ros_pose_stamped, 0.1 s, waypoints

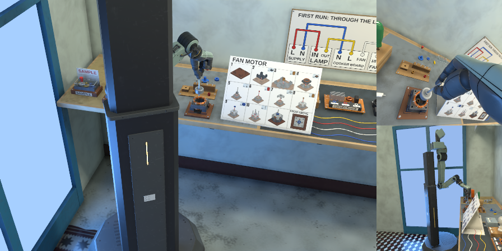R 259 -347 201, 5 -6 -100, 65 -75 7, 0, tips 20 47 148, 22 68 150, 8 54 76, -13 51 67. Base. Camera -1432 219 1183, 78 -24 -58, -28 -96 1
pose: {position: {x: 0.2591, y: -0.3466, z: 0.2006}, orientation: {x: 0.936, y: 0.350, z: 0.014, w: 0.035}}
gripper: {position: 0.0000}
thumb: {thumb_x: 0.0196, thumb_y: 0.0466, thumb_z: 0.1482}
index: {index_x: 0.0222, index_y: 0.0681, index_z: 0.1496}
middle: {middle_x: 0.0081, middle_y: 0.0544, middle_z: 0.0758}
ring: {ring_x: -0.0134, ring_y: 0.0513, ring_z: 0.0672}
base: {forward: 0.0000, left: 0.0000, turn_left: 0.000}

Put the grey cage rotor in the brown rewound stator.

pose: {position: {x: 0.2550, y: -0.3468, z: 0.1932}, orientation: {x: 0.936, y: 0.349, z: 0.009, w: 0.035}}
thumb: {thumb_x: 0.0206, thumb_y: 0.0562, thumb_z: 0.1450}
index: {index_x: 0.0237, index_y: 0.0579, index_z: 0.1459}
middle: {middle_x: 0.0081, middle_y: 0.0535, middle_z: 0.0763}
ring: {ring_x: -0.0133, ring_y: 0.0509, ring_z: 0.0674}
base: {forward: 0.0003, left: 0.0000, turn_left: -0.001}
